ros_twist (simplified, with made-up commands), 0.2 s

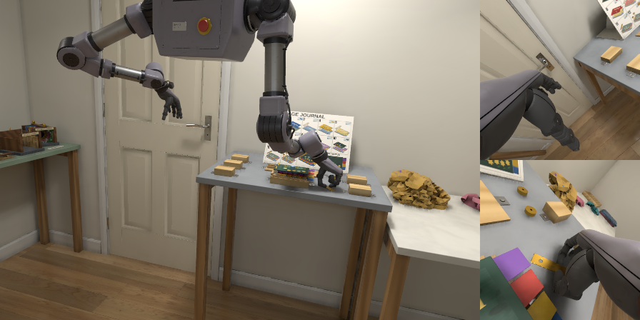R 351 -405 -1, -1 -1 -100, 52 -85 0, 5, tips 15 30 109, 22 57 110, 5 44 67, -11 40 59, -27 38 54. L 291 342 216, 0 0 -100, -100 0 0, 96, tips 15 12 123, 26 -105 124, 5 -106 125, -16 -106 122, -40 -102 103. Base. Camera -931 -573 400, 89 40 -24, 42 -90 7

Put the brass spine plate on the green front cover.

right_twist: {linear: {x: 0.000, y: 0.000, z: 0.072}, angular: {x: 0.00, y: 0.00, z: 0.04}}
right_gripper: {position: 0.000}
right_thumb: {thumb_x: 0.000, thumb_y: 0.000, thumb_z: 0.000}
right_index: {index_x: 0.000, index_y: 0.000, index_z: 0.000}
right_middle: {middle_x: 0.000, middle_y: 0.000, middle_z: -0.009}
right_ring: {ring_x: 0.000, ring_y: 0.000, ring_z: 0.000}
right_little: {little_x: 0.000, little_y: 0.005, little_z: -0.005}
left_twist: {linear: {x: 0.000, y: 0.000, z: 0.000}, angular: {x: 0.00, y: 0.00, z: 0.00}}
left_gripper: {position: 0.096}
left_thumb: {thumb_x: 0.000, thumb_y: 0.000, thumb_z: 0.000}
left_index: {index_x: 0.000, index_y: 0.000, index_z: 0.000}
left_middle: {middle_x: 0.000, middle_y: 0.000, middle_z: 0.000}
left_ring: {ring_x: 0.000, ring_y: 0.000, ring_z: 0.000}
left_little: {little_x: 0.000, little_y: 0.000, little_z: 0.000}
cmd_vel: {linear: {x: 0.000, y: 0.000}, angular: {z: 0.00}}
